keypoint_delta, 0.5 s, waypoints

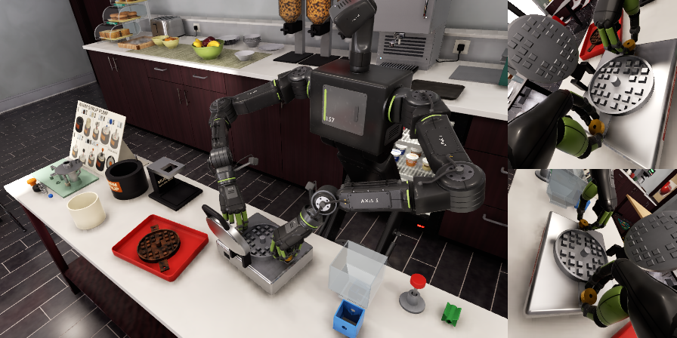R -105 743 825, 0 100 -1, 28 -1 -96, 20, tips 15 29 124, 24 64 125, 6 64 126, -10 40 61, -21 40 55. L 39 740 676, 2 100 -1, 100 -2 8, 19, tips 16 -30 123, 23 -65 125, 6 -63 124, -10 -40 62, -21 -39 56. Base. Camera 1626, -4 54 84, 100 8 0

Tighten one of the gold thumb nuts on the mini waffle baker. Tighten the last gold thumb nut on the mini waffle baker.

R501500501520499485481499514t502515495i499492498m500491496r500500496l500501497 L499501501483500483520500515t501486496i499508498m500507498r500500496l500499496 B500500500
